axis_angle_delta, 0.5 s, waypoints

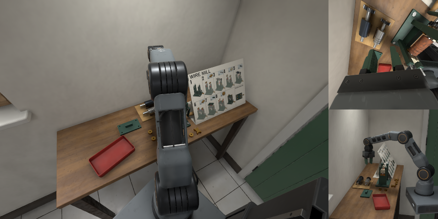R 472 -318 965, 0 -1 -100, -94 -33 0, 35. Base. Head -45 46. Camera -3 109 1443, 49 -49 -72, -71 -70 0

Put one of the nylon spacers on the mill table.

position: -12.6 -3.3 3.4; rotation: 0.01 0.00 1.00 42.2
base: 0.0 0.0 0.0
